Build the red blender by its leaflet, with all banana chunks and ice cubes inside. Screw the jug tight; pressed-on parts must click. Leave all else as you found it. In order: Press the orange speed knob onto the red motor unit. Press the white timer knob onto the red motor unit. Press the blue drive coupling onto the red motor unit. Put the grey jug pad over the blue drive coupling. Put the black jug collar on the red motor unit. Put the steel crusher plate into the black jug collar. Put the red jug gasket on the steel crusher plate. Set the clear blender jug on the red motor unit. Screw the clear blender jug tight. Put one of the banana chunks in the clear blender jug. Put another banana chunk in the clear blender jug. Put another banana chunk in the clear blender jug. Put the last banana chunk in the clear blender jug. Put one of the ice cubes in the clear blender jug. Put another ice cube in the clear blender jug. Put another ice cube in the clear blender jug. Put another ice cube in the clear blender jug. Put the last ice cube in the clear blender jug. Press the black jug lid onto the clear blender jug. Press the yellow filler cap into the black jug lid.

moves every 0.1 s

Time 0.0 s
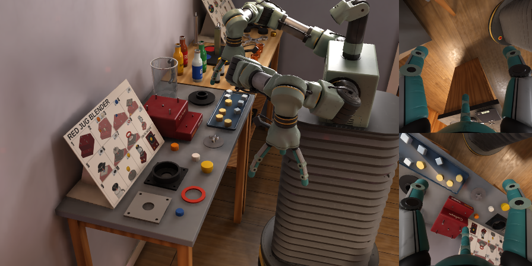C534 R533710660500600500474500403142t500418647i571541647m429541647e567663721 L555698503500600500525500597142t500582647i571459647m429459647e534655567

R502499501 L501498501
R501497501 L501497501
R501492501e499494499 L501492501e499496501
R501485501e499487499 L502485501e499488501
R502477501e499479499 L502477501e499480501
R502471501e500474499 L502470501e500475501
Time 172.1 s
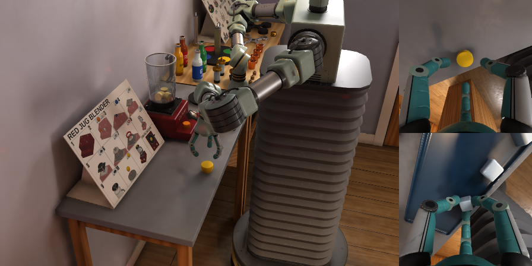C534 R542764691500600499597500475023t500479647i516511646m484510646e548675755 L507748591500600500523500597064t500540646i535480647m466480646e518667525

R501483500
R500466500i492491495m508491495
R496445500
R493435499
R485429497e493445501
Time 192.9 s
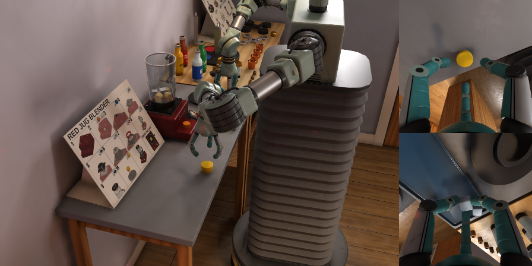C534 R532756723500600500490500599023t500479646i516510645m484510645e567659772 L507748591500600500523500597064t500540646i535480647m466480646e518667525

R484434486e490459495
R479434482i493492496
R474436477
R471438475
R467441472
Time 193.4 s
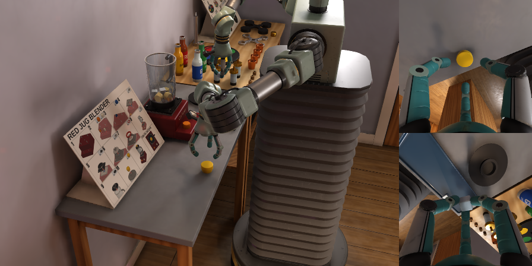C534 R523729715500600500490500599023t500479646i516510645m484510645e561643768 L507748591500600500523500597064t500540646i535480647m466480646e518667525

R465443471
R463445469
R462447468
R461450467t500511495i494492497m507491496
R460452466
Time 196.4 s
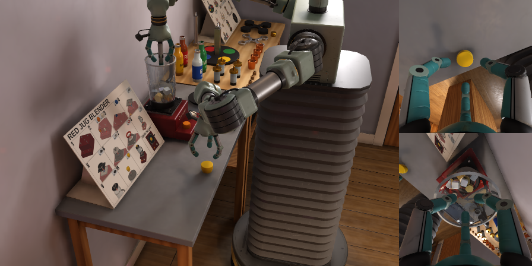C534 R462692666500600500490500599039t500472647i524514647m476513647e523628703 L507748591500600500523500597064t500540646i535480647m466480646e518667525

hold
R504484503t500497500i503502500m497502500
R508471506
R520464517500501500500
R534472530500502500500
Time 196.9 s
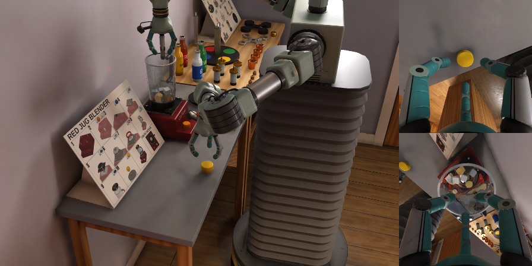C534 R465684669500600500490500600045t500470647i527515647m473515647e525623705 L507748591500600500523500597064t500540646i535480647m466480646e518667525

R544486541500504500500
R549499546500504500500
R550510546500504500500
R550516545500503499500
R548521543500503499500
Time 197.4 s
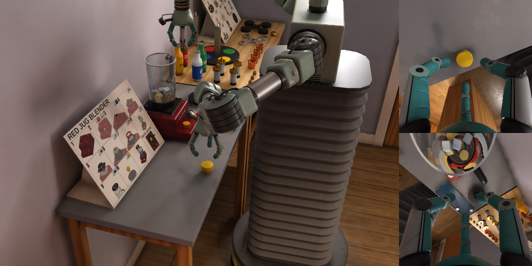C534 R485685687499600500495500600046t500469647i527516647m473515647e537618732 L507748591500600500523500597064t500540646i535480647m466480646e518667525

R547524543500503499500
R547527542500504499500
R546529542500504500500
R546531541500503500500
R544533541500503500500
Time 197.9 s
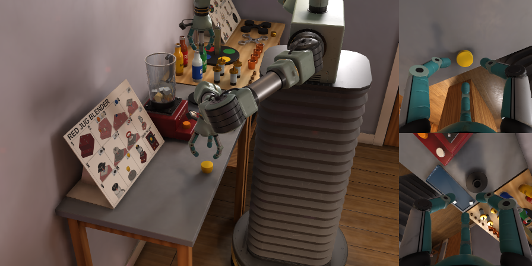C534 R504697705499600500500500600046t500469647i527516647m473515647e550623754 L507748591500600500523500597064t500540646i535480647m466480646e519667525

R543535539500503499500
R542537539500503499500
R541539537500503500500
R540541536500503500500
R538544534500503500500
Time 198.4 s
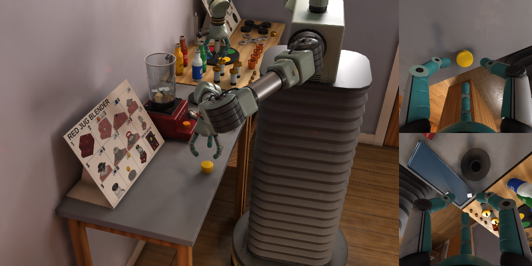C534 R521714721499600500505500600046t500469647i527516647m473515647e566634769 L507748591500600500523500597064t500540646i535480647m466480646e518667525

R536547532
R533550529500502500500
R530553526500502500500
R524554521e516528509
R519552516e507525504
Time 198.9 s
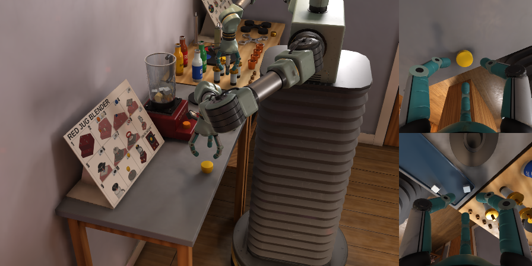C534 R533736733500600500508500600046t500469647i527516647m473515647e579647777 L507748591500600500523500597064t500540646i535480647m466480646e518667525

R512545510501501500500
R507536505
R503525502
R502516500
R501508500
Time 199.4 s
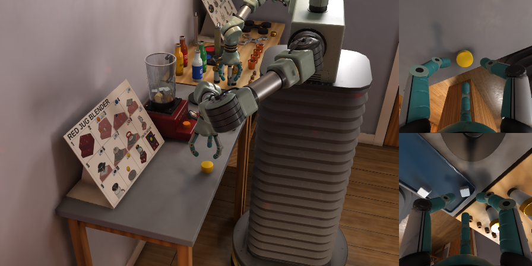C534 R536750735500600500508500600046t500469647i527516647m473515647e578654777 L507748591500600500523500597064t500540646i535480647m466480646e518667525

hold
hold
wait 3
R500498498
R499498497
hold
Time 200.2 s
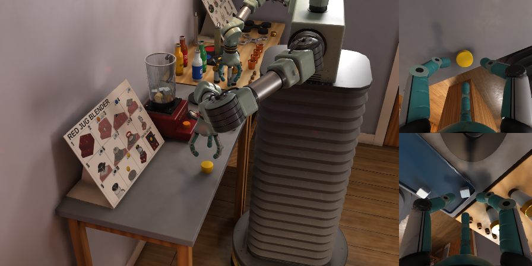C534 R535750734500600500508500600046t500469647i527516647m473515647e578654777 L507748591500600500523500597064t500540646i535480647m466480646e518667525

hold
hold
R502509500499502500500
R502519500499504500500
R502528500499504500500
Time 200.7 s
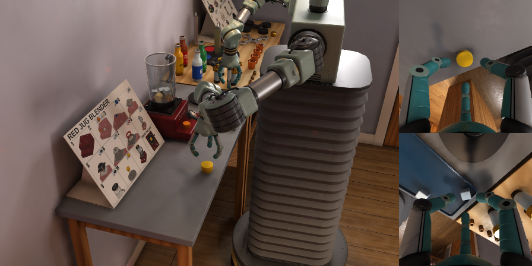C534 R535754734500600500511500599046t500469647i527516647m473515647e577656777 L507748591500600500523500597064t500540646i535480647m466480646e518667525

R502529500500503500500
R501526499500502501500
R501520499
R501512499
R502505500500500500500
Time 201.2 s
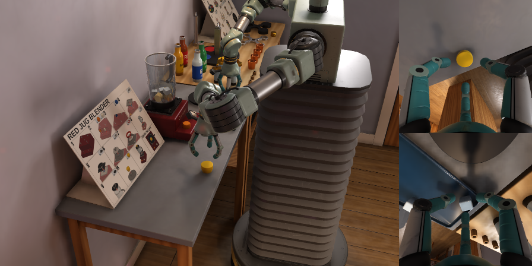C534 R535763734500600500513500599046t500469647i527516647m473515647e575663775 L507748591500600500523500597064t500540646i535480647m466480646e518667525

hold
Rt500505500i496498500m504498500
Rt500513500i490494500m510494500
Ri490494500m510494500
Rt500512500i490494500m511494500
